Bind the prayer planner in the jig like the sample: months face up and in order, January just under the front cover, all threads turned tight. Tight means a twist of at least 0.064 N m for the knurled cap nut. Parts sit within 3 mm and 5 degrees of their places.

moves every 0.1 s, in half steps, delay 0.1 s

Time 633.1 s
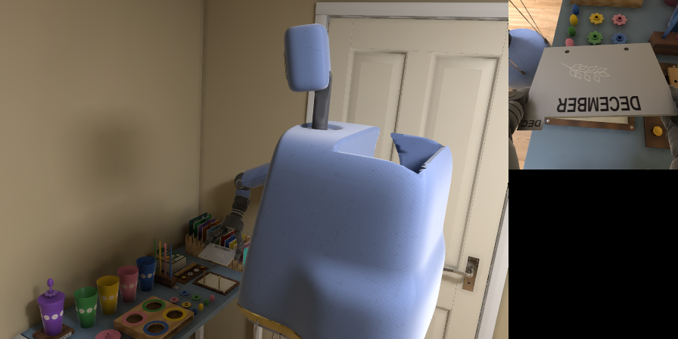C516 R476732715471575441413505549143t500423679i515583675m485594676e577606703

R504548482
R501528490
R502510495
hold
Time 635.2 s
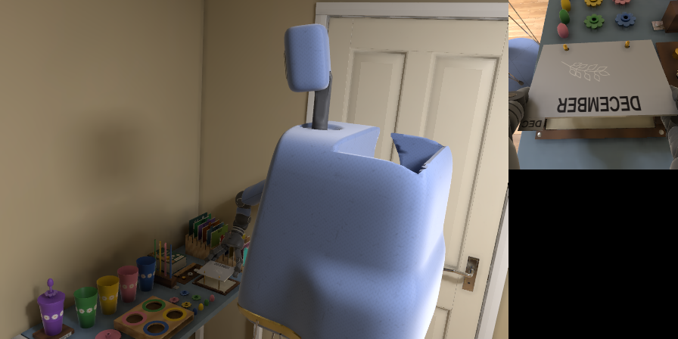C516 R476750711469574440417509554143t500423679i515583675m485594676e573618701

hold
hold
hold
Rt500496498i500482504
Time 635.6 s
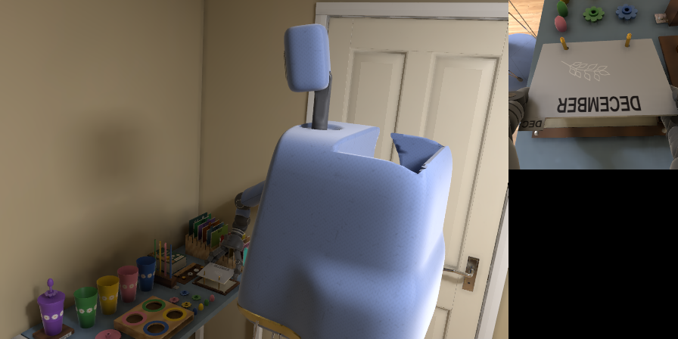C516 R476752711470575441417509555143t500423679i515583675m485594676e573618701

Rt500499500i500494502
Ri500501500m500501500
R502492495t500503502i500505499m500503498
R501474497t500501502i500504500m500504498
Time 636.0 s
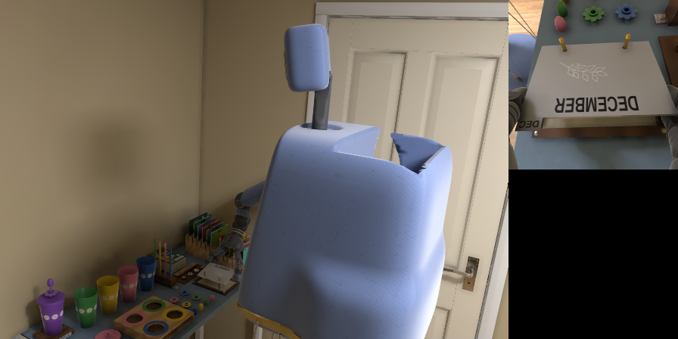C516 R476751711470575441417509555148t500418677i515583675m485594676e573618701

R502452499503498501500t500498501i500503500m500505497e504474507
R506428506511490503500t500489498i500511500m500507495
R508414514522480506500t500487497i500507501m500503498
R512420521533470509500t500491497m500499500
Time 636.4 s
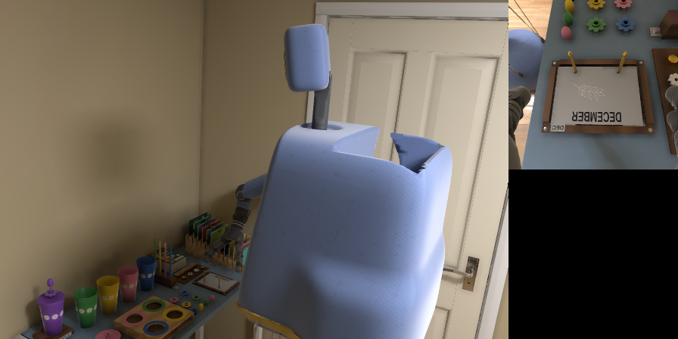C516 R477740713471578445414505551153t500412678i515595674m485600672e577612702

R515434526539464512500t500496498i500498502m500496503
R516444532542462513500m500494504
R519452538544462512500m500494504
R522460543544462512500
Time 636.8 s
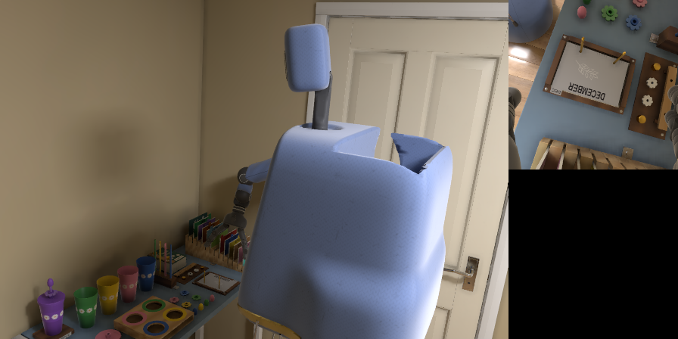C516 R481727720476590463404484524153t500405675i515595676m485597675e587600703

R526466545544462512500i500499500m500498501
R527470547545462514500
R528476549543462515500
R528484549542464513500
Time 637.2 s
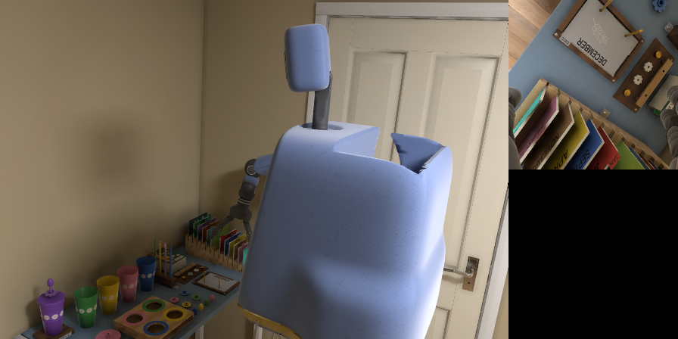C516 R485721730475596485404474492153t500405675i515593676m485593677e599594702

R528490549545464514500
R527494547545462514500
R527498547545462514500
R525504543546464515500
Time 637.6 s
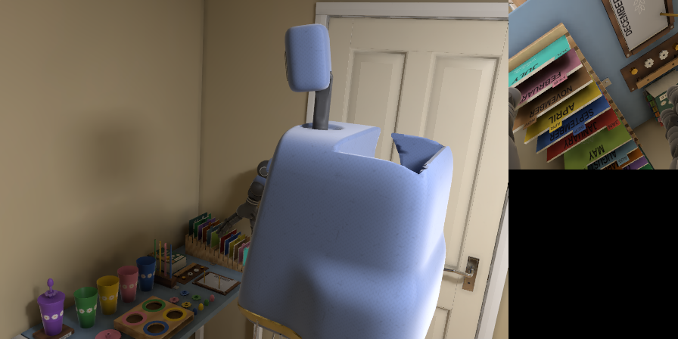C516 R492719744466593510416474452153t500405675i515593676m485593676e612592698

R524510539544464516500
R522514536544462516500
R520518530541464516500
R517526522532474512500
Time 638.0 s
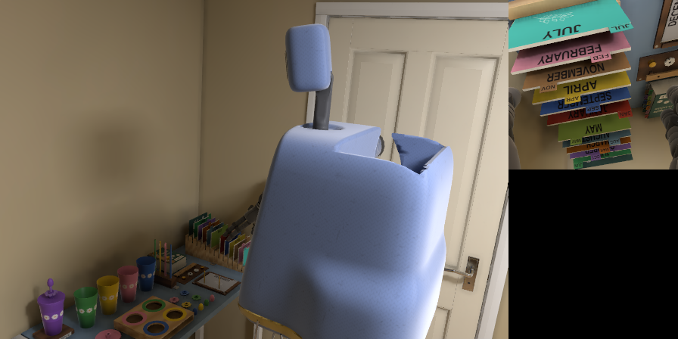C516 R496722754451583527437487424153t500405675i515593676m485593676e623591694

R511530515518486508500
R504518507508494507500
R502506499504498502500
R502496495
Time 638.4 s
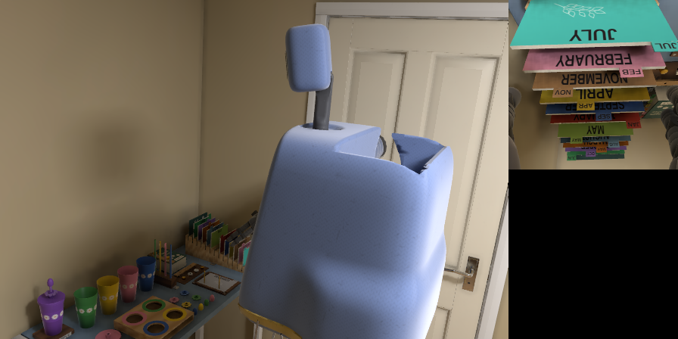C516 R498727757444577532445495417153t500405675i515593676m485593676e625592693

hold
R501496497
hold
R499498498
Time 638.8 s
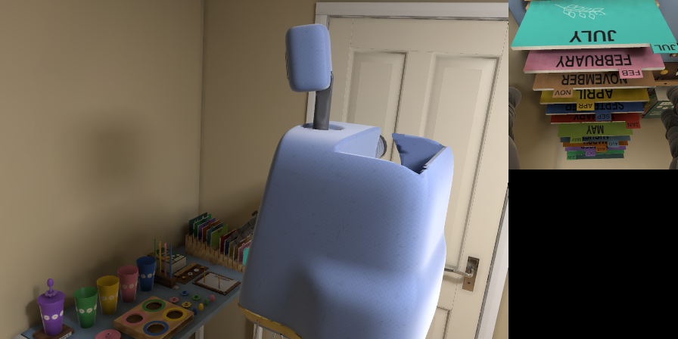C516 R498727757444577532445495417153t500405675i515593676m485593676e626592693

R499498498
R498498497
hold
R501496497
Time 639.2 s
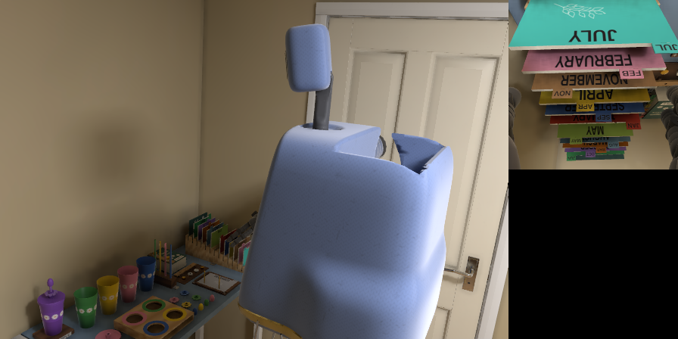C516 R498727757444577532445495417153t500405675i515593676m485593676e625592693

hold
R497504499
R488522500
R485532502498500501500e459516517
R489532504e462512515
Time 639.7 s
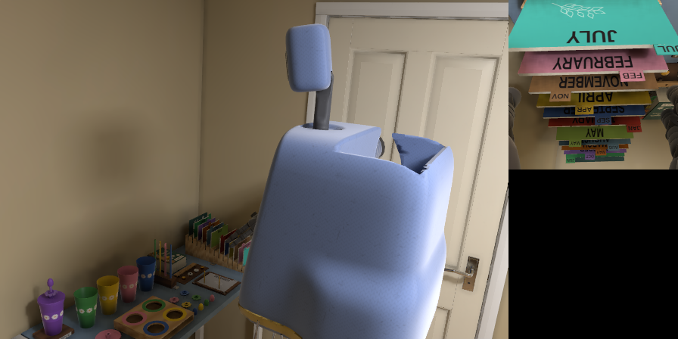C516 R497730757444577532445495416153t500405675i515593676m485593676e623594694

R492524502
R499520498
R500510496
hold
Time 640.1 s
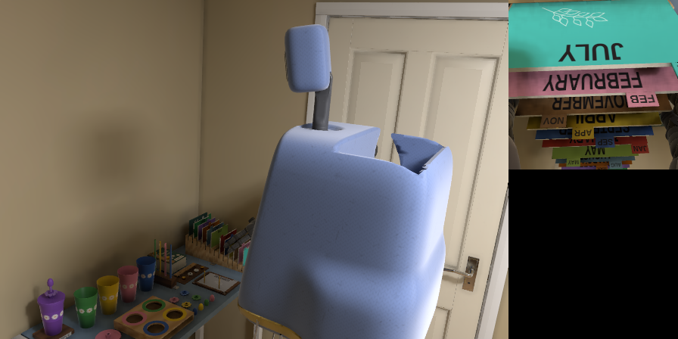C516 R495736759444577531445494417153t500405675i515593676m485593676e617596696

hold
hold
hold
hold
R502496499
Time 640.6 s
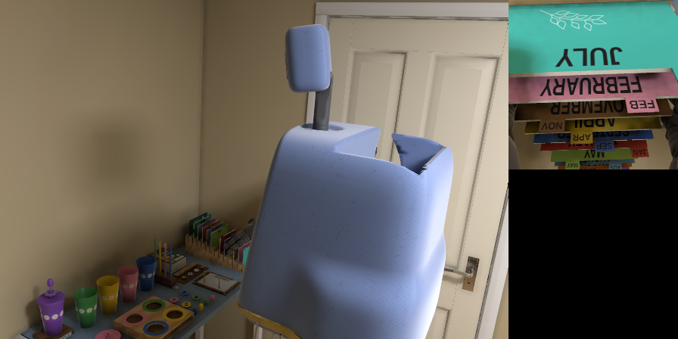C516 R495737758444577531445494417153t500405675i515593676m485593676e617596696

hold
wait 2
Rt500500499i500494501
hold
Rt500501500i500494501
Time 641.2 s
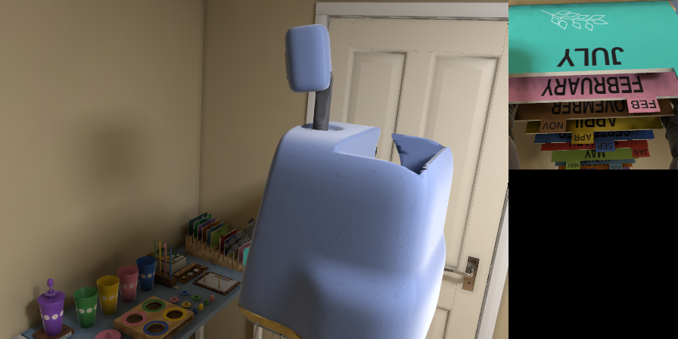C516 R495737759444577531445494417153t500406675i515592677m485593676e617596696

Rt500504501i500494501
Ri500493501
Rt500504501i500493501
Rt500504501i500493501
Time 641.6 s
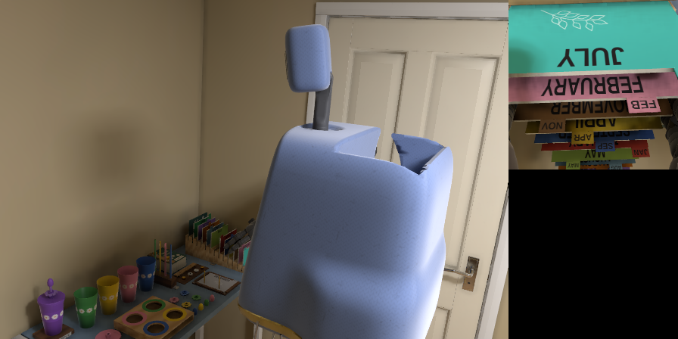C516 R495737759444577531445494417153t500409675i515583678m485593676e617596696

Rt500501500i500493500
Rt500499498i500493500
Rt500497497i500493500
Ri500491500
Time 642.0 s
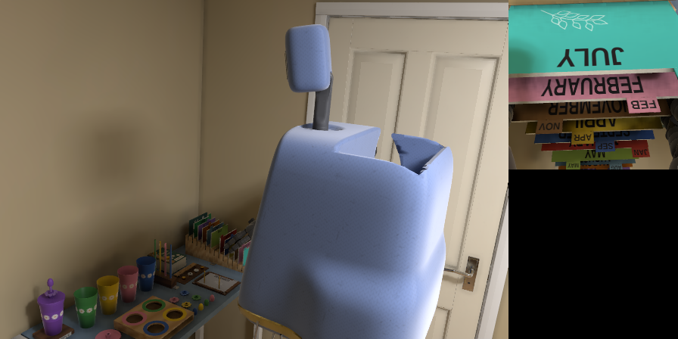C516 R495737759444577531445494417153t500409674i515576678m485593676e617596696

Rt500504501i500489501
Rt500511504i500488501
hold
Rt500512505i500499501
Rt500518506i500498501
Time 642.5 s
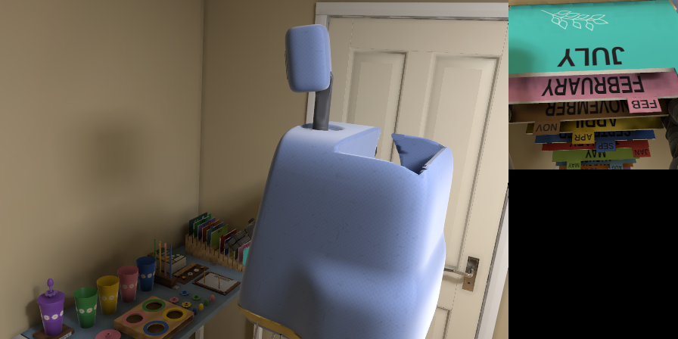C516 R495737759444577531445494417150t500410674i515572678m485593676e617596696

Rt500521506i500495501
R500492496t500519505i500487502
R500476496t500517504i500480503
R500456496t500514503i500480503
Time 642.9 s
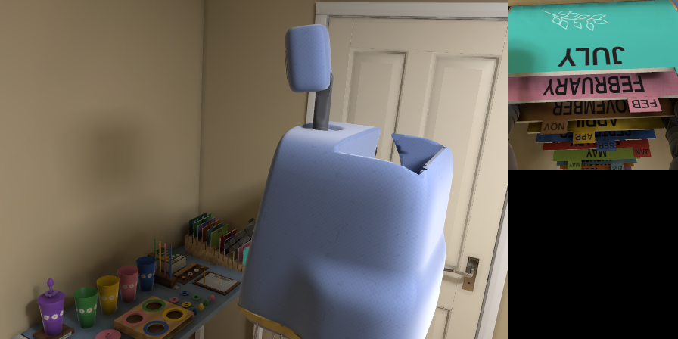C516 R495737759444577532444494417145t500419677i515580676m485593676e617596696

R500426496
R500400496
R499386494497500499500
R497386490492504498500
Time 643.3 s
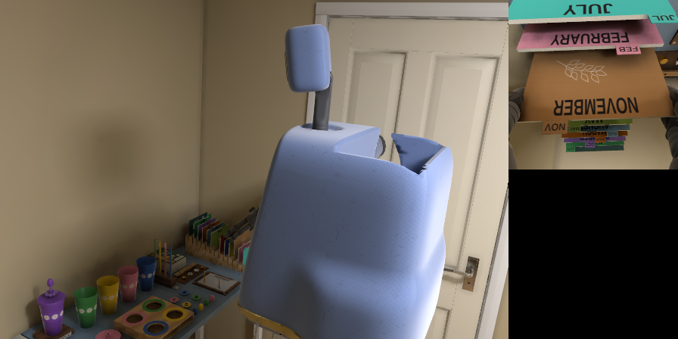C516 R495719758444577532444494417145t500420677i515580676m485593676e625592693

R491416484477516492500
R483456475463530487500
R478484466454536485500
R479496459453538483500
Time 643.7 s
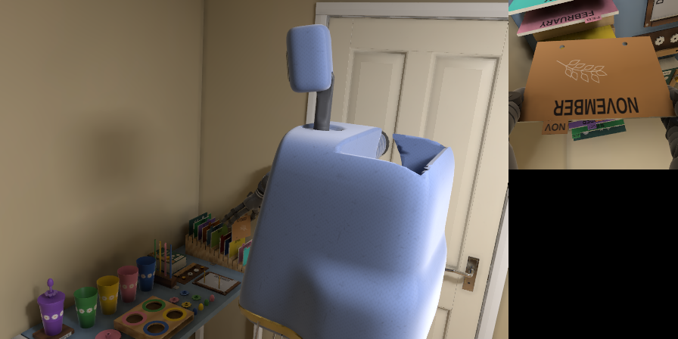C516 R493705754453585524431482429144t500420677i515580676m485593676e627588692

R481504454453538483500e426498531
R479510450454538485500e420500529
R477514447453538483500
R476524442453538483500
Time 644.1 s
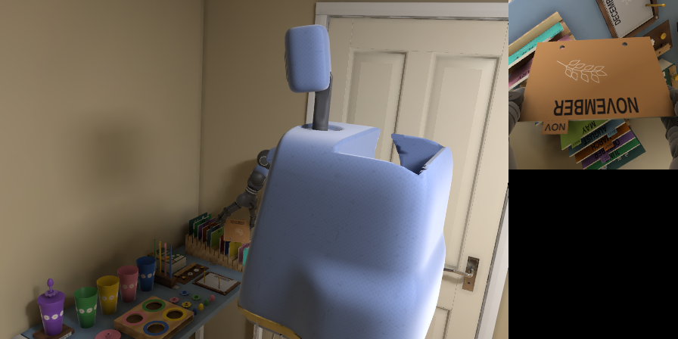C516 R489707744467594504413471461145t500420677i515580676m485594676e614588698

R475532440453538483500
R475538440454538485500
R476540442454538485500
R480542445454536485500
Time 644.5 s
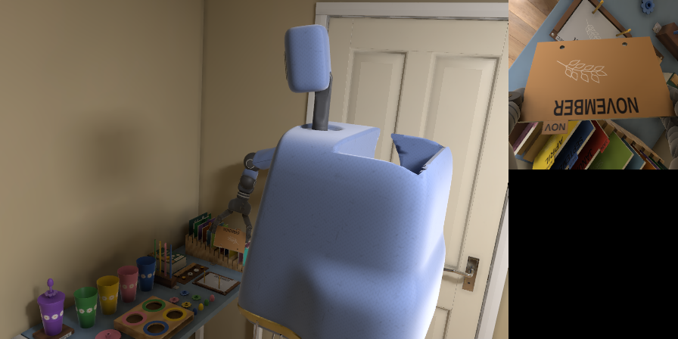C516 R483715731475595479403474498145t500420677i515580676m485594676e598592702

R481546446455536486500
R481550451455538486500
R483552454455538486500
R486554460456536488500
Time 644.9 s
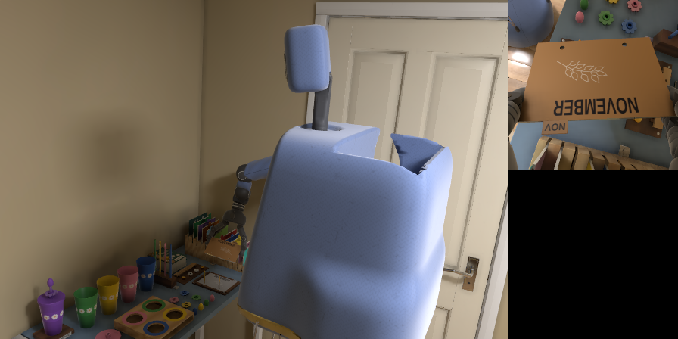C516 R479725721476587458405488529145t500420677i515580676m485594676e585600704

R489562465462532489500e447558496
R493564472470526492500
R495552480484514495500
R499538487495506498500
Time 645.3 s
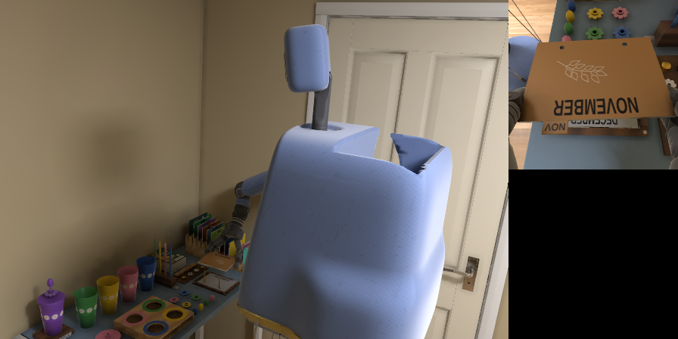C516 R476740712470574439415509553145t500420677i515580676m485594676e576611703

R502518495
hold
R501496497
hold
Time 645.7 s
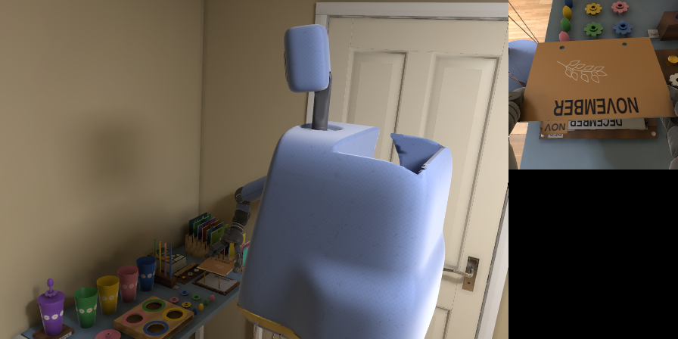C516 R476744712469573439416510554145t500420677i515580676m485594676e574615702

hold
R501500497
R502504495499502503500
R502506495499504503500
R502506496
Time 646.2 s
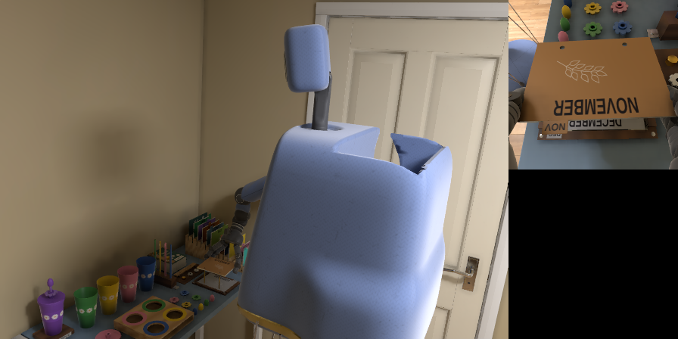C516 R475745712469573439416509554145t500420677i515580676m485594676e574616702

R500502496501502502500
hold
hold
hold
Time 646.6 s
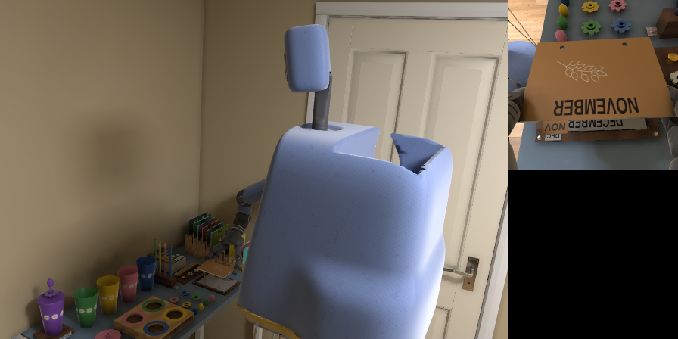C516 R476746711467573440417508556145t500420677i515580676m485594676e576617701

hold
hold
hold
R502496496
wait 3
R501500497
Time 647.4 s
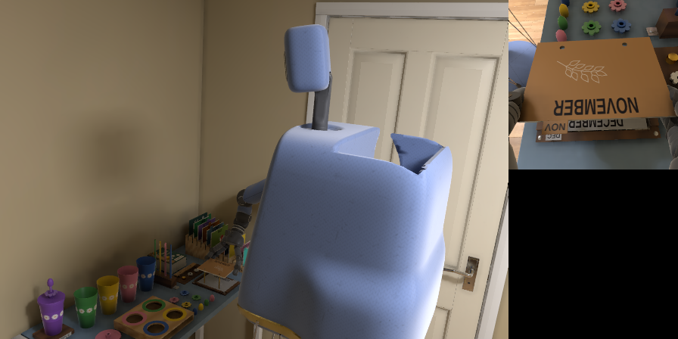C516 R476746711467573440417508556145t500420677i515580676m485594676e576617701

R501502497
R502506496
R501510497
R501510497503500498500
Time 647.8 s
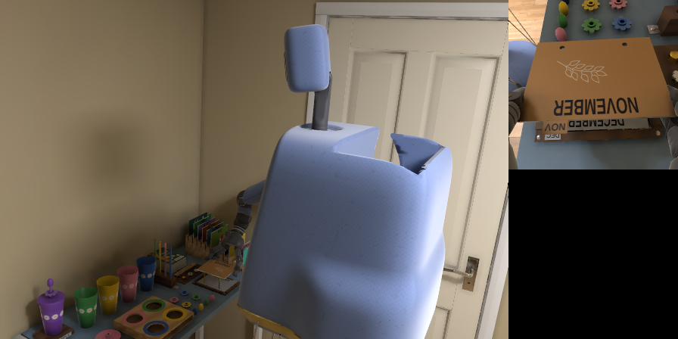C516 R476748711467573440417508556145t500420677i515580676m485594676e576618701

R501510497509500495500
R500508496510500494500
R500506496510500494500
hold
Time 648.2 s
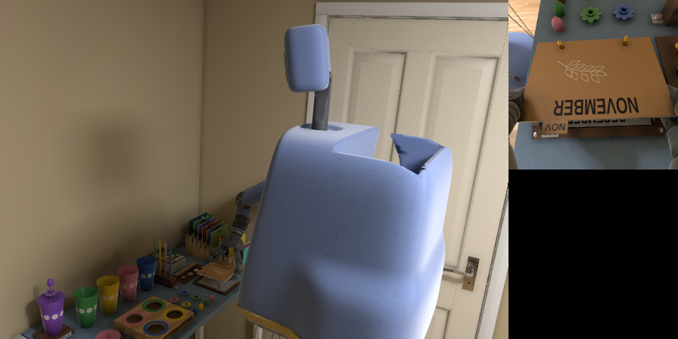C516 R476751711469576443418508556145t500420677i515580676m485594676e575618701

R501498497
hold
hold
Rt500498500i500485503
Rt500499500i500495501
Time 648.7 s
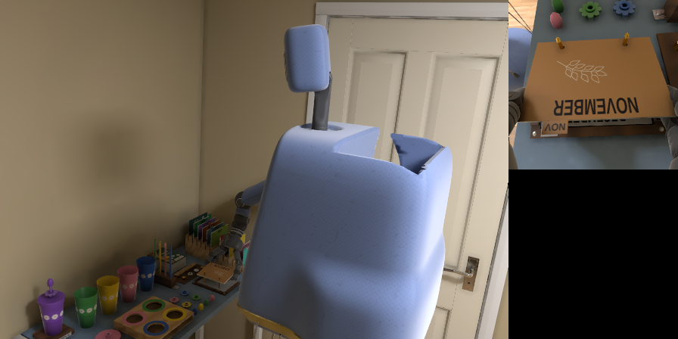C516 R476752711470578445418508556145t500420677i515580676m485594676e575618701

Ri500501500m500501499
R501494497t500502501i500504500m500503499
R500476500t500500501i500504500m500504497
R498454505504496500500t500498501i500503500m500505497
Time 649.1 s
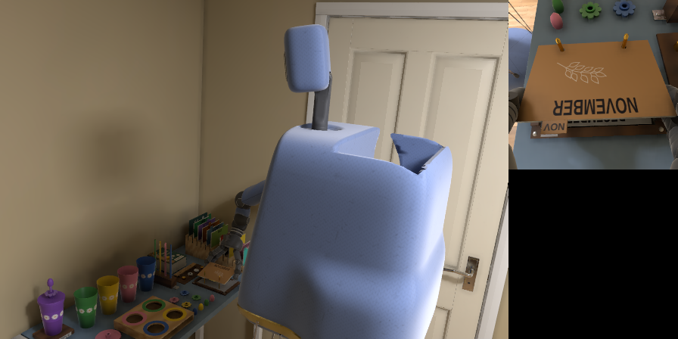C516 R476751711470578445418508556151t500416677i515583676m485595676e575618701

R493438520519482505500t500494500i500512500m500507495e496458509
R487432533533470509500t500490498m500504498
R480430546539464512500t500492498i500506500m500499500
R478432554541460511500m500495503
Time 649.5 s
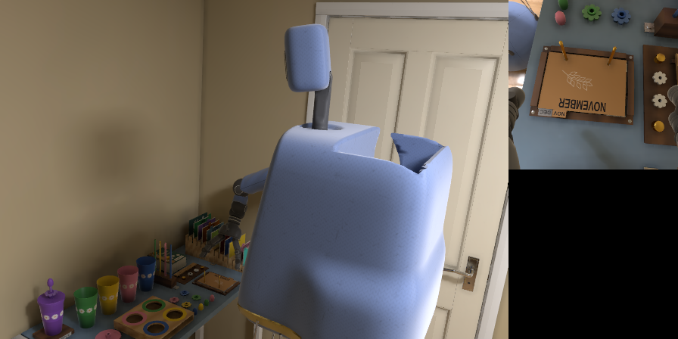C516 R474738718474585455410495543153t500407676i515595675m485601672e578609703

R477432564544460512500i500499501m500494504
R473430570545460511500i500499501m500495504
R472430576545460511500
R469432580544460512500m500498501e490460503
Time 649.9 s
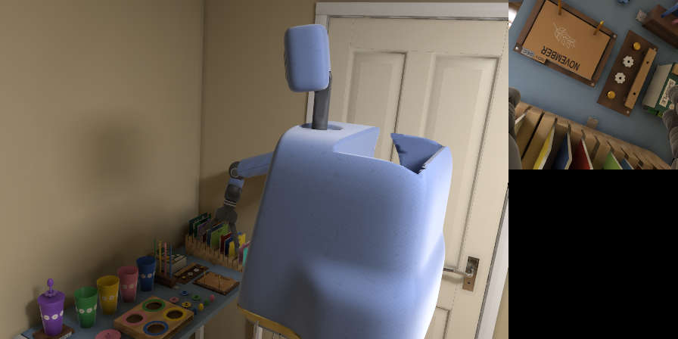C516 R468724734476594477403477509153t500405675i515594676m485595676e578599704

R470436581544462512500
R470438584545462514500
R471448583545460514500
R471456583545460514500
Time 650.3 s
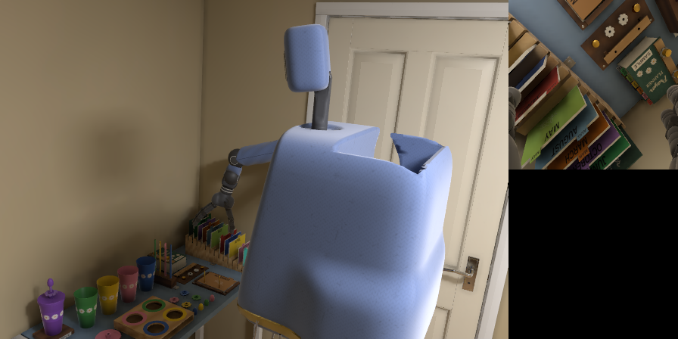C516 R461710753470595501409472471153t500405675i515594676m485594677e579591705

R474464579545462514500
R475474574546462515500
R478488566546462515500
R482502558545462514500e511510499
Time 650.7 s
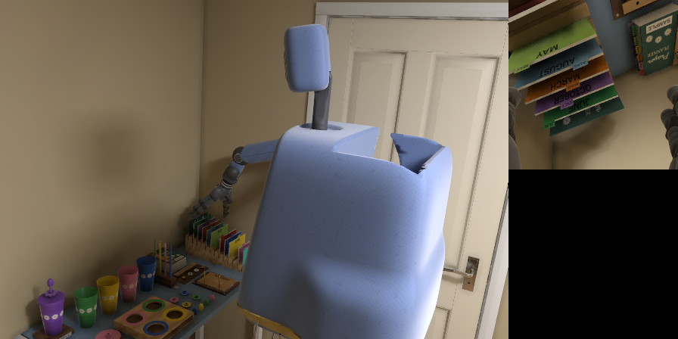C516 R455704771458588520426479436153t500405675i515594676m485594676e582589705

R486524552540466514500e502518499
R487542542533472513500e495534498
R493550525521484509500
R500542509
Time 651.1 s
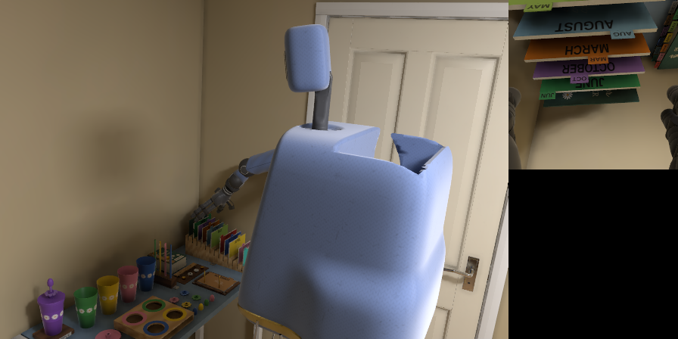C516 R451710783446578531444494417153t500405675i515594676m485594676e583593704

R501522497
hold
hold
R501498497
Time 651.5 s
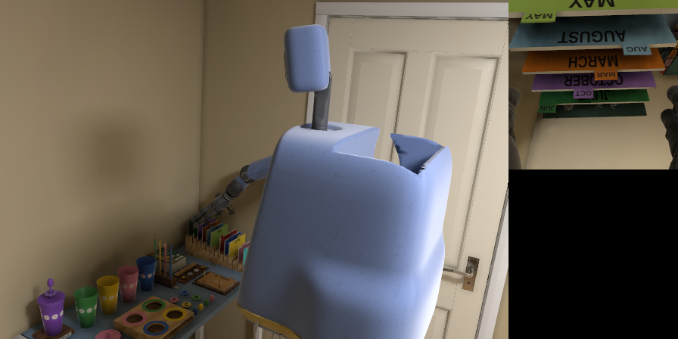C516 R451715784444577532445495417153t500405675i515594677m485594676e582596704

R499502498
R493514499
R488526502
R486532503
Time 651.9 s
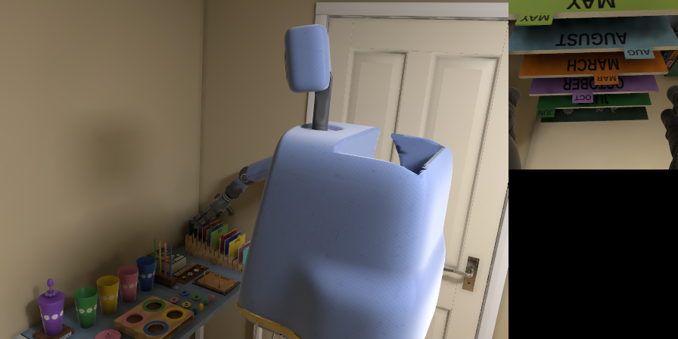C516 R451717784444577532445495417153t500405675i515594677m485594676e581597704

R490528503
R495522498
R499512498
R501504497
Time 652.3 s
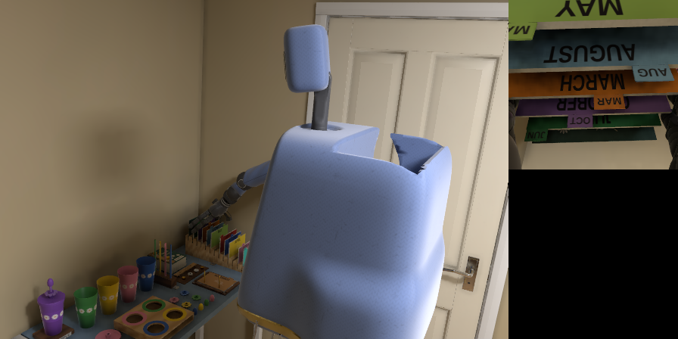C516 R448724785444577532445494417153t500405675i515594677m485594676e576601704

hold
hold
Rt500504502i500496501
Rt500499498i500496500
Rt500499498i500496500
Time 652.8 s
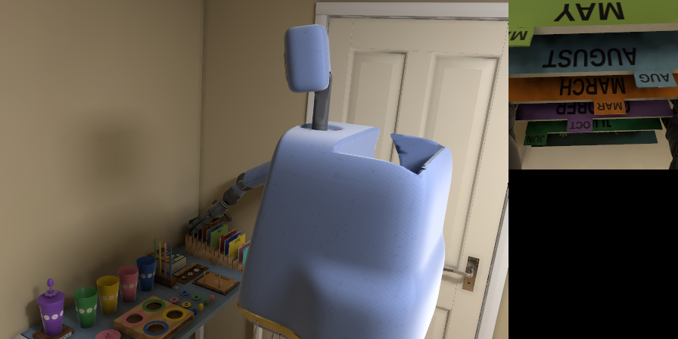C516 R448725785444577532445495417153t500405675i515594677m485594676e575601704

Rt500500499i500495501
Rt500504501i500493501
Rt500505501i500493501
Rt500505501i500494500
